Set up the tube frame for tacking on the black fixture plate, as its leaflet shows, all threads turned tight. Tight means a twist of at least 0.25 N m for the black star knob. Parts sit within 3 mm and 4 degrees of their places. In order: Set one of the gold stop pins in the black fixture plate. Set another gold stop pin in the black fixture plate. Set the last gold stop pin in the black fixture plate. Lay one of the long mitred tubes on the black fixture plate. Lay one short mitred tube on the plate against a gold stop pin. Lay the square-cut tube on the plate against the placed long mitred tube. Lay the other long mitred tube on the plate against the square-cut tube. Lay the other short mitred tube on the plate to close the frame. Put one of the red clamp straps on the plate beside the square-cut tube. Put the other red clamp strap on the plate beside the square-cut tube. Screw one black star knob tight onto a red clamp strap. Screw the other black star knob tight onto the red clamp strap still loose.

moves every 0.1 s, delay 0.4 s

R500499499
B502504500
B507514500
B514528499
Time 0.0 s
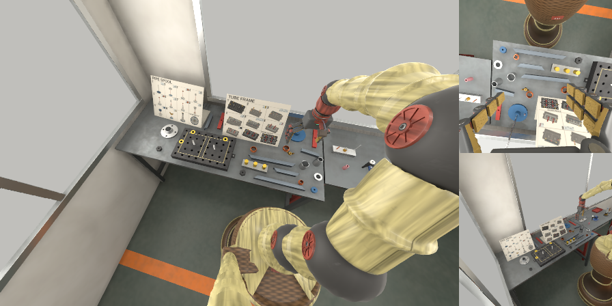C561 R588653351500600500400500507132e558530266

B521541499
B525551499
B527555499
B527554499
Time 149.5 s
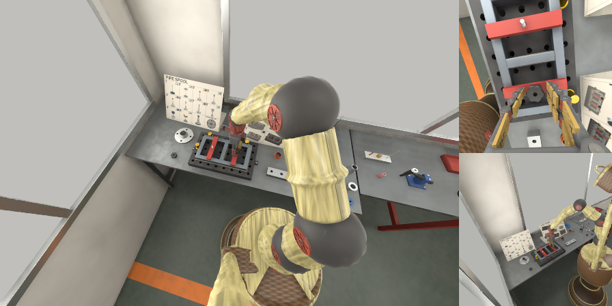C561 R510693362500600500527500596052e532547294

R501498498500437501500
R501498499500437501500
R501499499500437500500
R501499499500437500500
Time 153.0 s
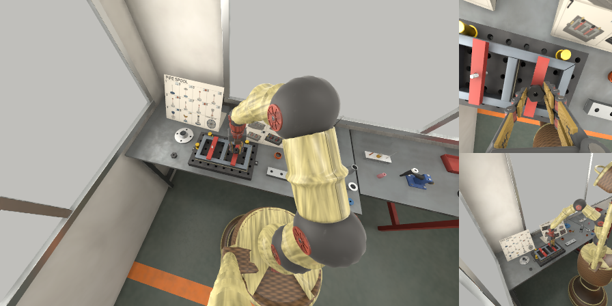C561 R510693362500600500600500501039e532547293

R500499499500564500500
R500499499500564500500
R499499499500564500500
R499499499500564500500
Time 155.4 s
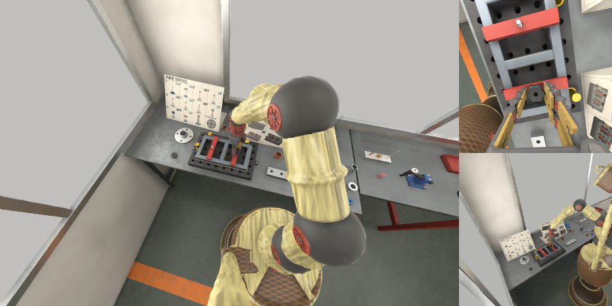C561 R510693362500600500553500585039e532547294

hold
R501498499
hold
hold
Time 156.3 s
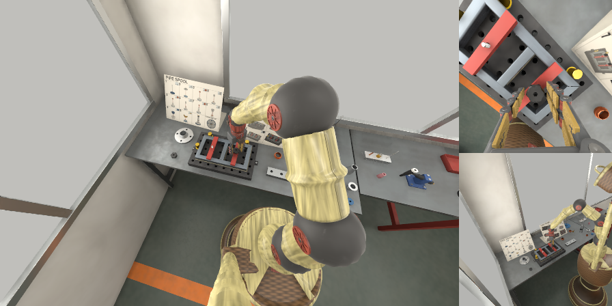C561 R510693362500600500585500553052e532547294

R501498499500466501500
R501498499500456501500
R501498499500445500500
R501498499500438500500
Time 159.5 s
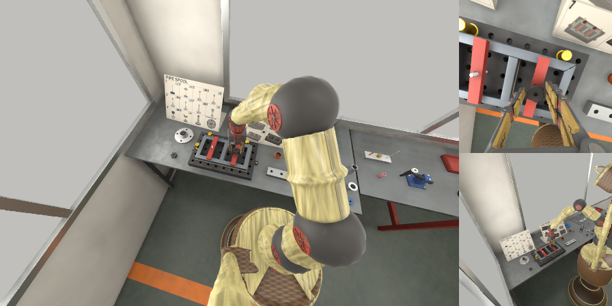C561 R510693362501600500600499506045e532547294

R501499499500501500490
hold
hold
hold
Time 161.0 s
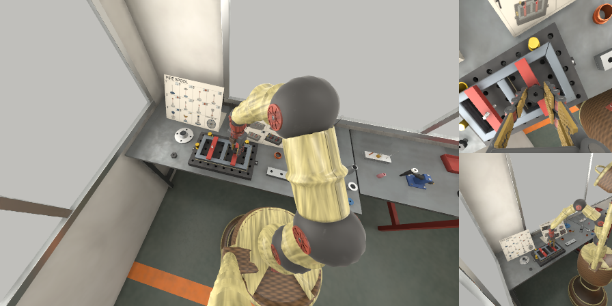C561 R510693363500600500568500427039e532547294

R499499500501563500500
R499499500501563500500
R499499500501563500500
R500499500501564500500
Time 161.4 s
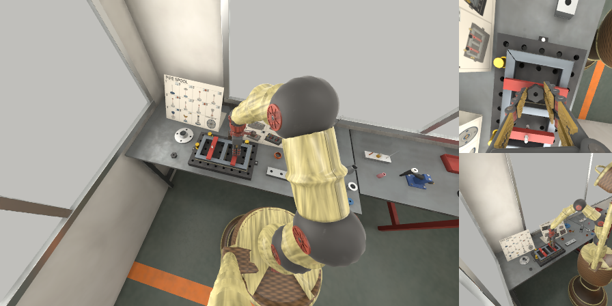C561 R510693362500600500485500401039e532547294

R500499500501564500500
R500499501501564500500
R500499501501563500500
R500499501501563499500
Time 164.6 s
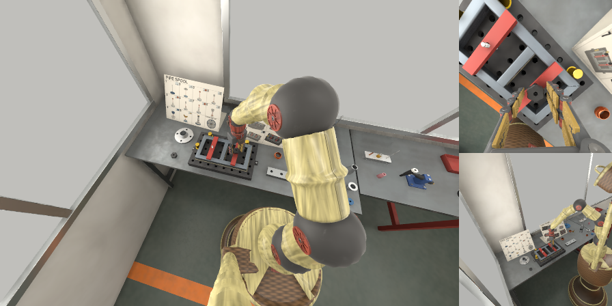C561 R510693362500600500585500552052e532547294

R501498499500437501500
R501498499500437501500
R501498499500437500500
R501499499500437500500
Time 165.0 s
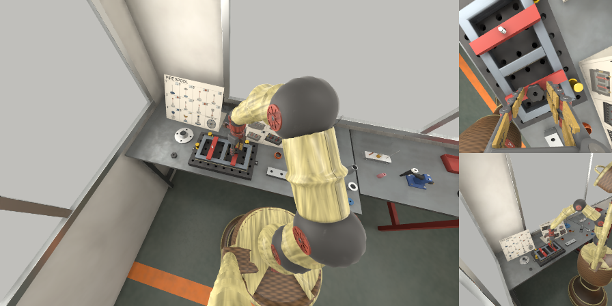C561 R510693362500600500555500583052e532547294

R501498499500436500500
R501498499499436500500
R501498499499437500500
R501499500500437501500
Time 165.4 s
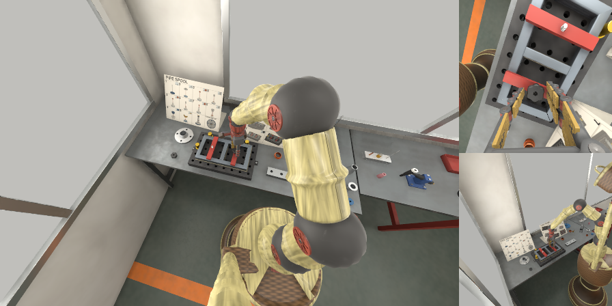C561 R510693362500600500470500596052e532547294

R501499499500437501500
R501498499500437500500
R501498499500437500500
R501498499500437500500
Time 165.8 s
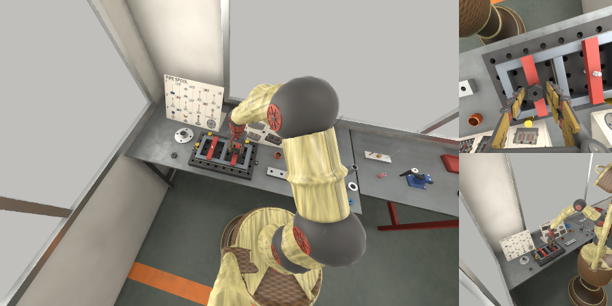C561 R510693362500600500407500537052e532547294

R501499499500437500500
R500498499500437500500
R501498499500436500500
R501498499500436500500
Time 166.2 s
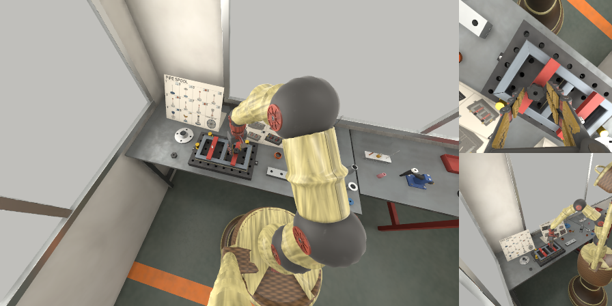C561 R510693362500600500413500451052e532547294

R501499499499437500500
R501499499499437500500
R501498499500437501500
R501498498500437501500
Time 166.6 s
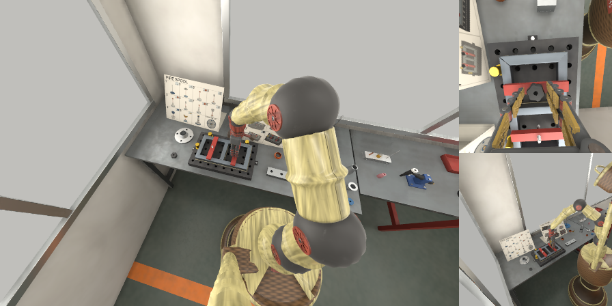C561 R510693362500600500483500401052e532547294

R501498498500437501500
R500498499500437500500
R501498500500441500460
R501498499500461500460
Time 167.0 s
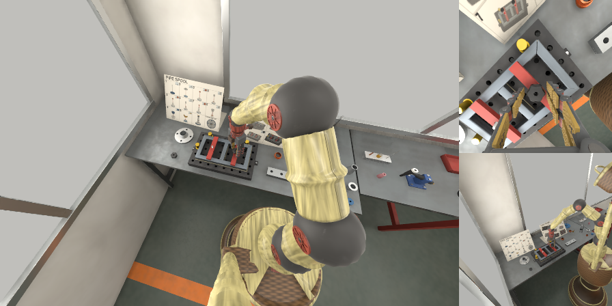C561 R511693362500600500566500425052e532547294

R501499499500484500460
hold
hold
R501498499500500500460
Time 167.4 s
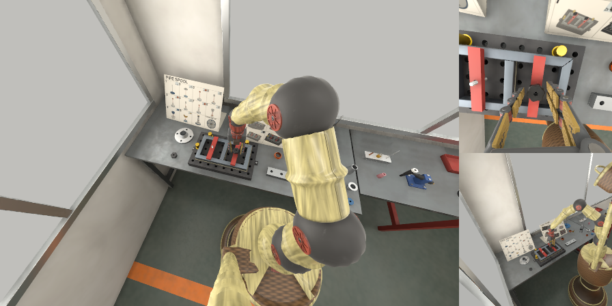C561 R510693362500600500600500499052e532547294

R501498499500500501460
R501498499500500501490
R501498499500500500490
R501498499500500500490
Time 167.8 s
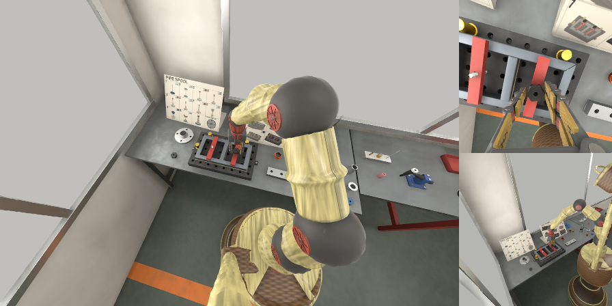C561 R510693362501600500600499505041e532547294

hold
hold
hold
hold
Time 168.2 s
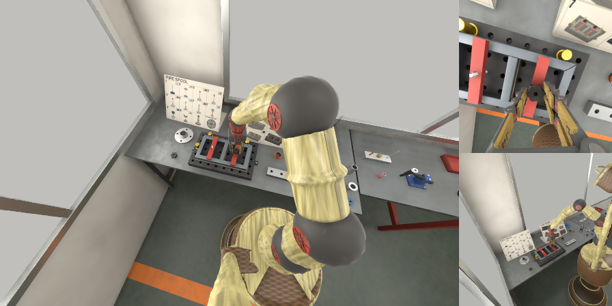C561 R510693362500600500600500505039e532547294

R501498499500525500500
R501498499500550500500
R501498498500563500500
R501498498500563499500
R501498498500563499500
R500498498500563499500
R500498499500563500500
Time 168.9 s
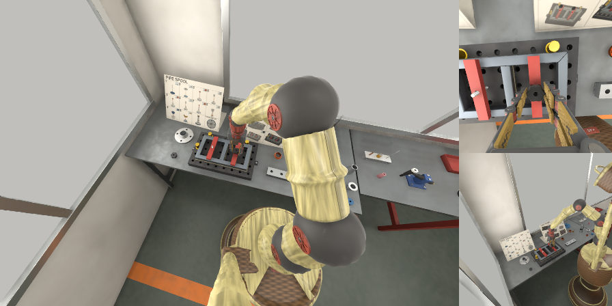C561 R510693362500600500592500462039e532547294

R500498499500563500500
R500498499500564500500
R500498499500564500500
R500498499501564500500
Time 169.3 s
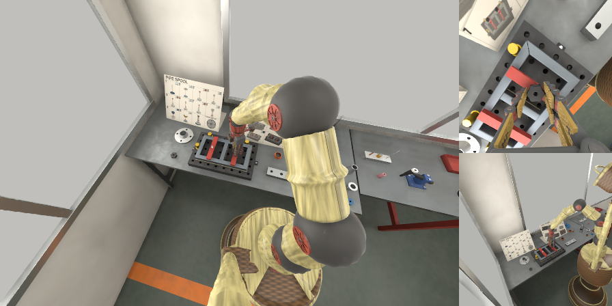C561 R510693362500600500529500404039e532547294

R500498499501563500500
R500498500501563500500
R500498500501564499500
R500498500501564499500
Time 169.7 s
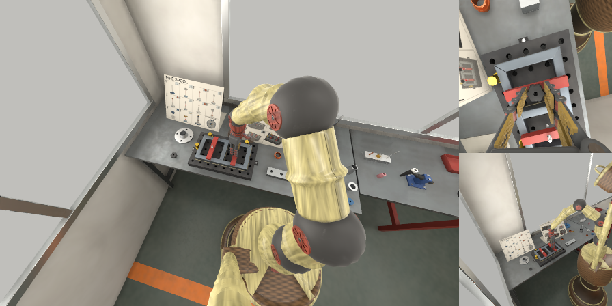C561 R510694362500600500444500417039e532547294

R500498500501563499500
R500498500501563499500
R500498500500564499500
R500498500500564500500
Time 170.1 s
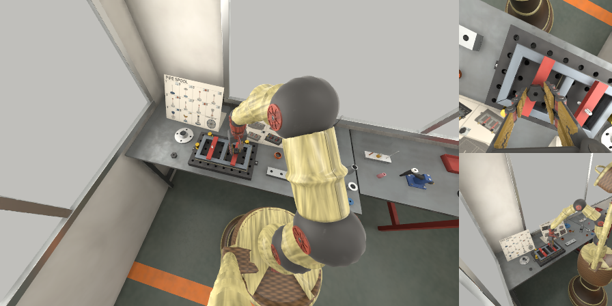C561 R510694362500600500400500492039e532547294

R501498500500563500500
R501498500500563499500
R501498500500563499500
R501498500500564499500
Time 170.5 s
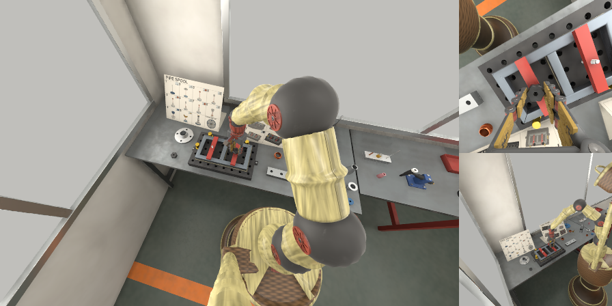C561 R510694362500600500431500572039e532547294

R501498500501564500500
R501498500501564500500
R501498499501559499513
R501498499500539499500
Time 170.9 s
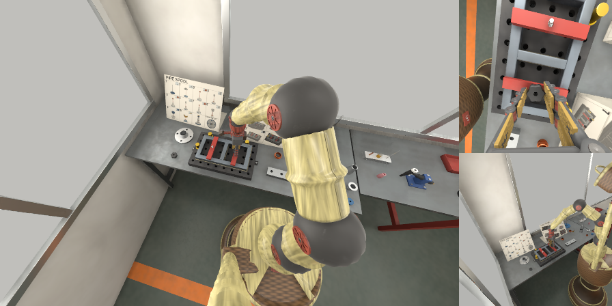C561 R510694362500600500512500599039e532548294

hold
hold
R501498499501500500500
hold
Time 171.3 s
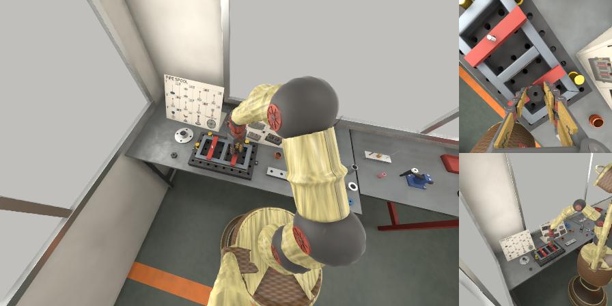C561 R510694362500600500582500557039e532548294

hold
hold
hold
hold
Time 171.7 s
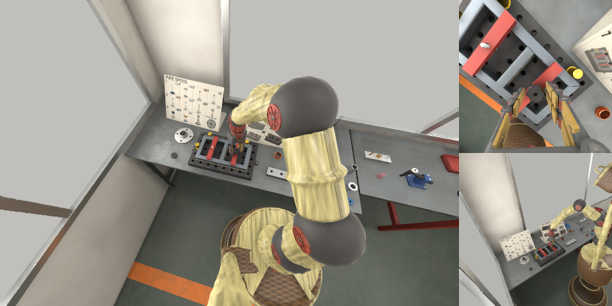C561 R510694362500600500586500552052e532548294

R501498499500478500500
R501498499500456500500
R501498499500444500500
R501498499500443500500
R501498499499442501500
R501498499499442501500
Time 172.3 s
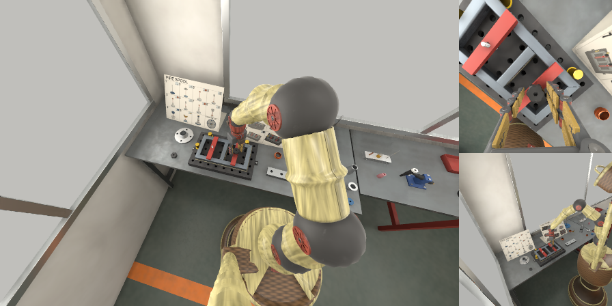C561 R510694362500600500580500560052e532548294

R502499499500442500500
R501499499500443500500
R501498498500443500500
R501498499500443501500
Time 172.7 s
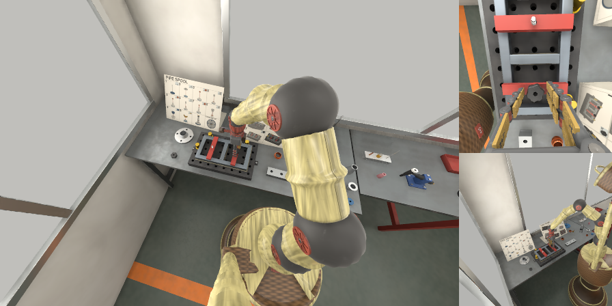C561 R510694362500600500513500599052e532547294

R501498499500442501500
R501498499500442500500
R501498499500442500500
R501499499500443500500
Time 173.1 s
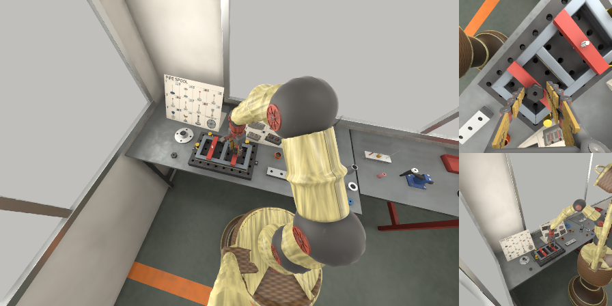C561 R510694362500600500438500578052e532547294

R501499499500443500500
R501498499500446500460
R501498499500465500460
R501498499500486500460
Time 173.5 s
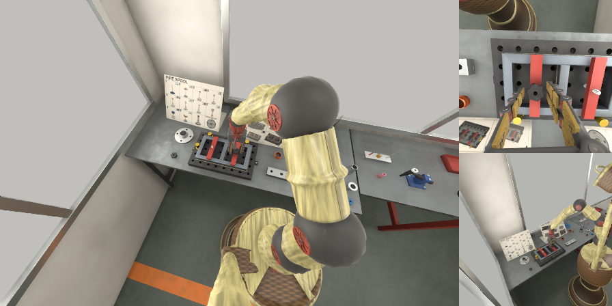C561 R510694362500600500400500508052e532547294

hold
hold
R501498499500500500460
R501498499500500500460
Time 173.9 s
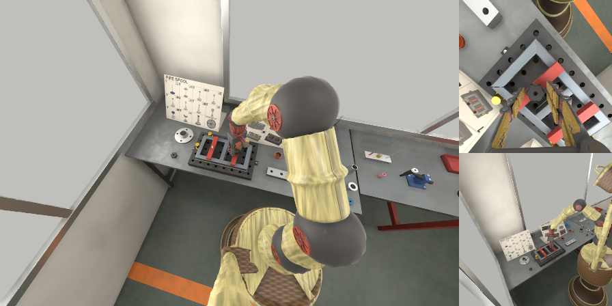C561 R510694362500600500418500443052e532547294

R501498499500500500490
R501498499500500500490
R501498499500500500490
hold
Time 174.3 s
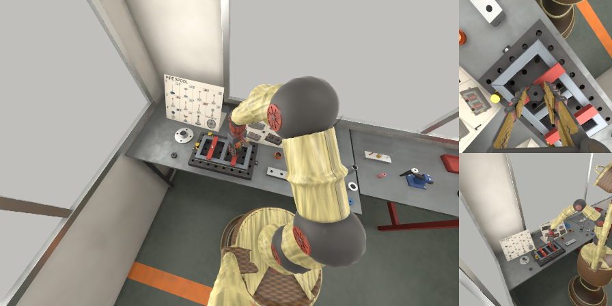C561 R510694362500600500419500441040e532547294

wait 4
R500498499500520500500
R500499499500540500500
R500499499500550500500
R500499499500550500500
